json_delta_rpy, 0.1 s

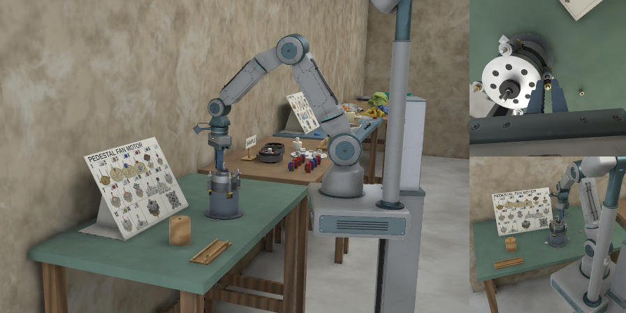R 509 -125 993, 1 -1 -100, 48 -88 1, 10. Base. Camera 305 1854 1450, 7 -98 -21, -100 -7 1

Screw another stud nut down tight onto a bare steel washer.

{"arm": {"position": {"x": 0.4, "y": -0.1, "z": -0.5}, "rotation": {"roll": 0.2, "pitch": -0.1, "yaw": -9.9}, "grip": 0.08}}
